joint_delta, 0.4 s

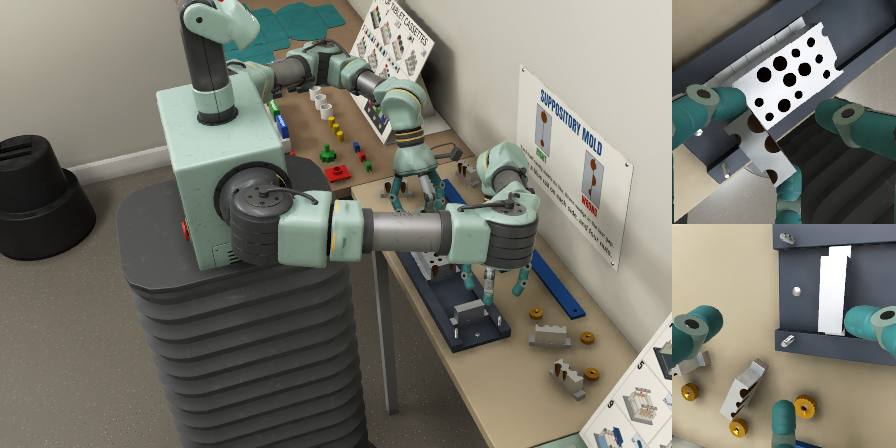R joints 82 20 -99 90 -138 129 147, 455 -152 99, -24 -36 -90, 49 76 -43, 85, tips 0 -51 147, 44 25 147, -44 25 147. L joints 69 45 -81 120 -122 81 -41, 414 95 122, 0 -42 -91, 0 -91 42, 53, tips 0 31 145, 34 -15 146, -33 -15 146. Torso joints 455. Base. Camera -49 -1193 1164, 16 78 -61, 96 -28 -10

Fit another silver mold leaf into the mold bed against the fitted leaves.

R484655548362536491528501t500500500i500500500m500500500 L497327474440415514608485t500500500i488502498m511502498 B500500500
